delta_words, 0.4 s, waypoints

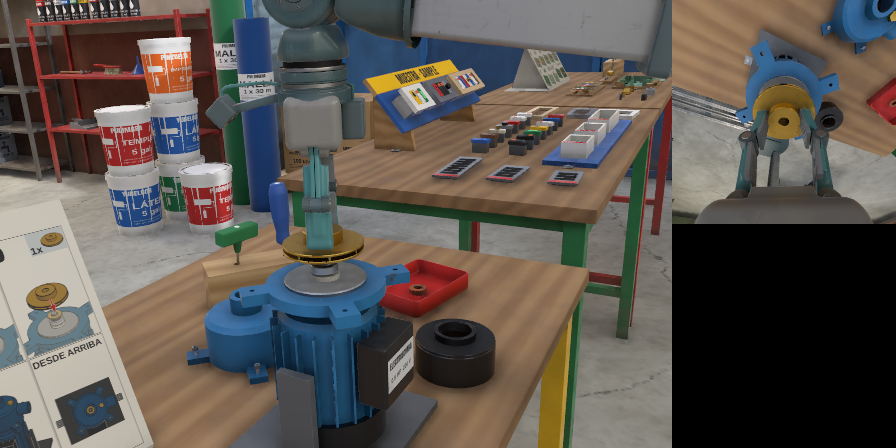R -24 203 609, 0 100 0, 9 0 100, 40. Base. Camera 451, -2 31 95, 100 5 0

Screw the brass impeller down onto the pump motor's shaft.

R right 0 tipaway 0 open 14 B500500500
